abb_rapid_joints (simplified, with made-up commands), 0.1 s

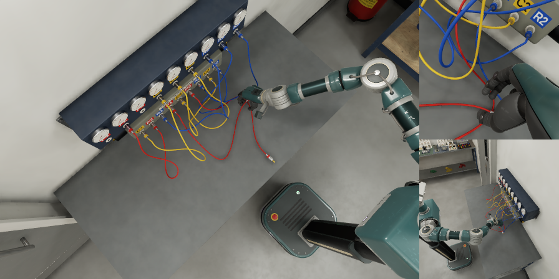R joints 86 24 -125 75 -127 30 -99, 663 -52 106, -2 13 -99, 100 9 -1, 26, tips 15 27 125, 24 67 125, 7 68 125, -10 41 67, -22 39 59. Torso joints 867. Base. Camera 457 364 1322, 16 -15 -97, -69 -72 0
MoveAbsJ [86.2,23.5,-124.7,74.6,-127.2,29.7,-98.7], v10, fine, tool0;
g_MoveTo 25.6;
Set_thumb [15.5,26.8,124.5];
Set_index [23.6,67.2,125.5];
Set_middle [6.6,67.7,125.4];
Set_ring [-10.1,40.6,66.6];
Set_little [-21.7,39.2,59.3];
Set_torso [866.7];
Set_base [0.0,0.0,0.0];

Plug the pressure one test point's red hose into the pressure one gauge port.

MoveAbsJ [81.2,20.1,-124.5,66.0,-127.0,26.2,-103.0], v400, fine, tool0;
g_MoveTo 25.5;
Set_thumb [15.3,26.7,124.3];
Set_index [23.5,66.6,125.5];
Set_middle [6.6,67.4,125.4];
Set_ring [-10.1,40.7,66.7];
Set_little [-21.0,39.0,58.4];
Set_torso [865.5];
Set_base [0.0,-0.1,0.0];
